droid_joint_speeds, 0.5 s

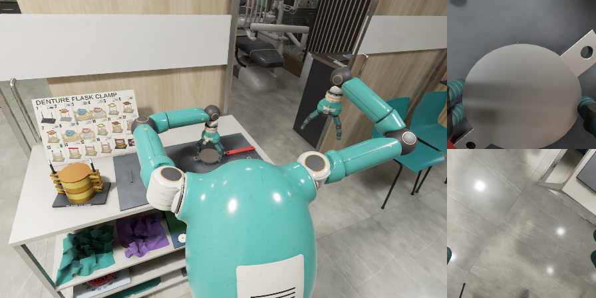R joints 131 118 -71 118 120 -114 -12, 325 -412 262, 0 0 -100, 67 74 0, 126, tips 0 -75 146, 12 74 147, -12 74 147. L joints 111 43 -74 95 -89 90 133, 498 26 36, 0 0 -100, 56 83 0, 98, tips 0 59 146, 12 -56 147, -12 -56 147. Torso joints 386. Base. Camera -429 226 810, 76 -22 -61, -22 -97 8

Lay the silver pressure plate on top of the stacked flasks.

[0.00, 0.00, 0.00, 0.00, 0.00, 0.00, 0.00, 0.00, 0.000, 0.000, 0.000, 0.000, 0.000, 0.000, 0.000, 0.000, 0.000, 0.04, 0.60, 0.22, 0.48, 0.27, 0.19, -0.13, 0.34, 0.000, 0.000, 0.000, 0.000, 0.000, 0.000, 0.000, 0.000, 0.000, 0.000, 0.000, 0.000, 0.000]
